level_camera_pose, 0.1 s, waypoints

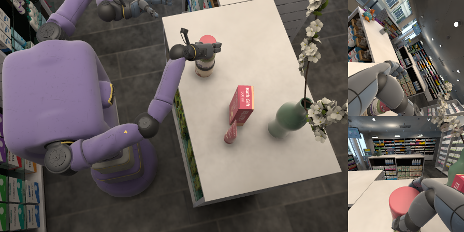R 115 1050 672, 11 75 65, 99 -1 -14, 61, tips 17 4 106, 26 80 107, 7 80 107. L -61 857 705, 89 -9 -45, -46 -29 -84, 83, tips 17 11 104, 26 -92 107, 7 -92 107. Camera 1266, -2 95 32, 100 2 0
R529762418511575565599499486061t500500500i500500500m500500500 L485714426589491455454471416083t500500500i500500500m500500500

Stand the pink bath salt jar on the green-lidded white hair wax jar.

R529762418510575565599499485047t500499500i500499500m500499500 L485714426589491455454472416083
